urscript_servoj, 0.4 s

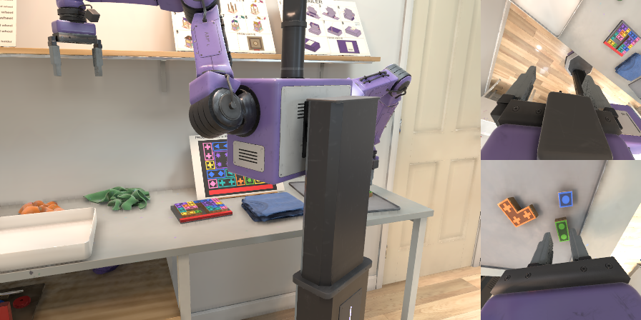R joints 42 116 81 90 108 47 -45, 150 -691 63, 0 0 -100, -17 -98 0, 34. L joints 159 -16 -48 83 63 -114 -6, 442 408 539, 0 0 -100, 0 -100 0, 94. Torso joints 830. Base. Camera -539 753 526, 70 -67 -23, -69 -72 0
servoj([0.7287, 2.0259, 1.4172, 1.5716, 1.8898, 0.8167, -0.7771]) # right
rq_move(162) # right
servoj([2.7722, -0.2720, -0.8442, 1.4571, 1.1053, -1.9832, -0.1031]) # left
rq_move(0) # left
set_torso([0.830])
set_base([0.000, 0.000, 0.0000])

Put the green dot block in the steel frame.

servoj([0.7500, 1.9945, 1.3803, 1.5316, 1.9091, 0.8025, -0.8104]) # right
servoj([2.7722, -0.2725, -0.8443, 1.4574, 1.1050, -1.9824, -0.1035]) # left
set_base([0.000, 0.000, -0.0003])
